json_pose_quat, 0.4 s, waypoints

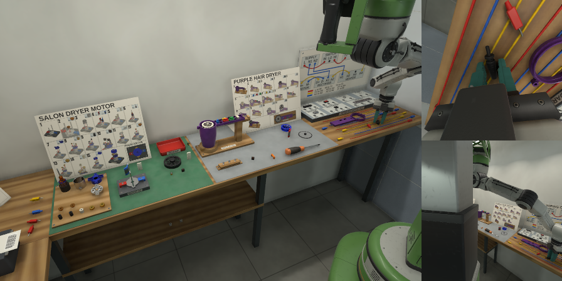R 225 -579 12, -1 6 -100, 100 7 0, 25. Base. Camera 290 1051 793, 46 -70 -55, -84 -53 -3
{"arm": {"position": [0.225, -0.579, 0.012], "rotation": [0.022, -0.681, -0.731, -0.018], "gripper": 0.025}, "base": [0.000, 0.000, 0.000]}

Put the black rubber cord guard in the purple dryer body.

{"arm": {"rotation": [0.020, -0.682, -0.731, -0.017], "gripper": 0.000}}
